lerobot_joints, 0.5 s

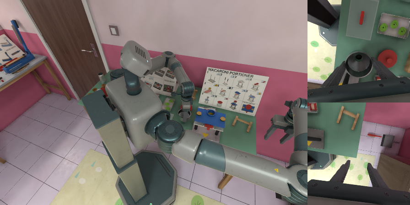R joints 92 64 -86 93 -89 94 -6, 609 -469 197, 0 0 -100, 57 -82 0, 63. L joints 82 15 -94 128 80 -90 -105, 402 6 90, 0 0 -100, 61 79 0, 91. Torso joints 702. Base. Camera -127 -495 987, 34 60 -73, 83 -56 -7
{"right_j1.pos": 91.5, "right_j2.pos": 64.3, "right_j3.pos": -86.2, "right_j4.pos": 93.3, "right_j5.pos": -89.0, "right_j6.pos": 94.3, "right_j7.pos": -5.9, "right_grip.pos": 50, "left_j1.pos": 82.1, "left_j2.pos": 15.4, "left_j3.pos": -94.2, "left_j4.pos": 127.5, "left_j5.pos": 79.7, "left_j6.pos": -90.3, "left_j7.pos": -105.2, "left_grip.pos": 71, "t1.pos": 702.3, "forward.pos": 0.0, "left.pos": 0.0, "turn_left.pos": 0.0}

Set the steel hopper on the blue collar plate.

{"right_j1.pos": 91.6, "right_j2.pos": 64.4, "right_j3.pos": -86.2, "right_j4.pos": 93.4, "right_j5.pos": -89.0, "right_j6.pos": 94.3, "right_j7.pos": -5.9, "right_grip.pos": 50, "left_j1.pos": 85.9, "left_j2.pos": 15.0, "left_j3.pos": -90.6, "left_j4.pos": 128.2, "left_j5.pos": 85.2, "left_j6.pos": -91.8, "left_j7.pos": -104.5, "left_grip.pos": 63, "t1.pos": 702.4, "forward.pos": 0.1, "left.pos": 0.1, "turn_left.pos": 0.0}
